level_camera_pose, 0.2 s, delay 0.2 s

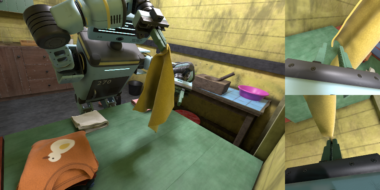R 69 32 456, 46 64 -61, 80 -1 60, 4. L 147 219 472, -29 28 -92, -96 -14 26, 31. Base. Camera 1203, 5 41 91, 99 -12 0
R517508364546564439580499560004 L537555368471528408404486526031 B500500500

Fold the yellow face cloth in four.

R517508364546564439580499560000 L537556363459525412409482538028
